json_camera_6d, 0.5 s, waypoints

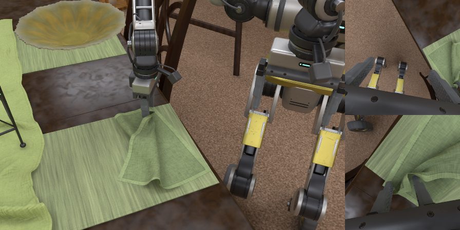R -70 -20 1003, -1 76 65, -22 64 -74, 40. L 211 -11 624, -1 76 66, -93 -24 27, 110. Camera 670, 1 -76 -66
{"right": {"position": [-0.070, -0.020, 1.003], "rotation": [0.977, 0.148, -0.156, -0.215, 0.636, -0.741], "gripper": 0.040}, "left": {"position": [0.211, -0.011, 0.624], "rotation": [-0.361, 0.609, -0.706, -0.933, -0.241, 0.268], "gripper": 0.110}}

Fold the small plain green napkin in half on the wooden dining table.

{"right": {"position": [-0.060, -0.045, 1.021], "rotation": [0.977, 0.147, -0.156, -0.214, 0.638, -0.740], "gripper": 0.032}, "left": {"position": [0.211, -0.011, 0.624], "rotation": [-0.360, 0.609, -0.706, -0.933, -0.241, 0.268], "gripper": 0.110}}
